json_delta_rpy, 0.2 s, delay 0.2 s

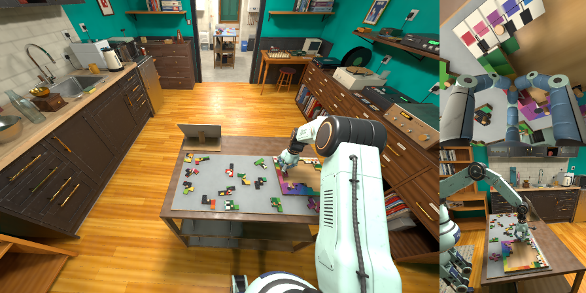R 573 -151 852, 0 0 -100, -87 -49 0, 7, tips 0 -11 131, 10 6 131, -9 5 132. Base. Camera 50 212 1563, 70 2 -72, 3 -100 0

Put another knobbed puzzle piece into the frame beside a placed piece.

{"arm": {"position": {"x": 0.4, "y": 0.7, "z": -4.5}, "rotation": {"roll": 0.0, "pitch": 0.4, "yaw": 0.0}, "grip": 0.00}}
